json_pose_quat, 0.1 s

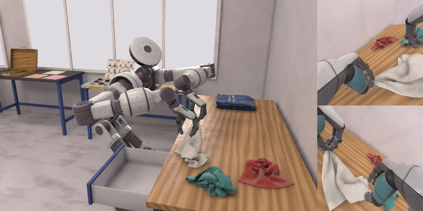R 617 -404 977, 0 0 -100, 98 21 0, 34, tips 21 30 153, 30 86 155, 6 83 154. L 613 -175 980, 0 0 -100, -100 1 0, 0, tips 24 -51 151, 33 -70 154, 6 -67 152. Base. Camera 1023 -1729 1587, -38 87 -31, 92 40 0
{"right": {"position": [0.617, -0.404, 0.977], "rotation": [0.001, -0.627, -0.779, 0.001], "gripper": 0.034, "thumb": [0.021, 0.030, 0.153], "index": [0.030, 0.086, 0.155], "middle": [0.006, 0.083, 0.154]}, "left": {"position": [0.613, -0.175, 0.980], "rotation": [0.001, -0.705, 0.709, 0.002], "gripper": 0.000, "thumb": [0.024, -0.051, 0.151], "index": [0.033, -0.070, 0.154], "middle": [0.006, -0.067, 0.152]}, "base": [0.000, 0.000, 0.000]}

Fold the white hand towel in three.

{"right": {"position": [0.597, -0.391, 0.959], "rotation": [0.001, -0.651, -0.759, 0.001], "gripper": 0.039, "thumb": [0.021, 0.028, 0.152], "index": [0.030, 0.089, 0.155], "middle": [0.006, 0.087, 0.155]}, "left": {"position": [0.608, -0.159, 0.967], "rotation": [-0.004, -0.683, 0.730, 0.002], "thumb": [0.026, -0.078, 0.139], "index": [0.029, -0.049, 0.145], "middle": [0.007, -0.060, 0.149]}}
